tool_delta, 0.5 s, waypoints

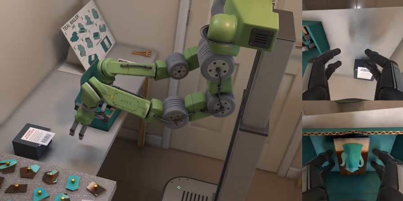R -145 1115 1362, -10 99 3, -30 0 -95, 98, tips 19 -57 146, 18 57 147, -18 57 147, -18 -57 147. L -207 1011 1113, -26 94 22, -30 14 -94, 59, tips 19 37 147, 18 -38 147, -18 -37 147, -18 38 146. Base. Camera 1135, 5 61 79, 100 -7 0

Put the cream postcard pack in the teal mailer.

R494500447500500500499t500500500i500499500m500500500r500500500 L500499500500500500501t500499500i500501500m500499500r500500500 B500500500
